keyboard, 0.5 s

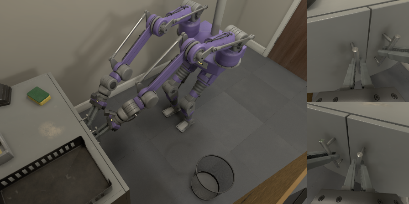R -284 973 621, -44 62 -65, -83 0 56, 12. L -230 982 551, -73 61 -30, -38 0 93, 12. Camera 1666, 5 78 62, 100 -6 0

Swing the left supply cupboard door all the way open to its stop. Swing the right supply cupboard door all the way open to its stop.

R> d17 w18 i1 q1 x12 L> d22 w12 x12
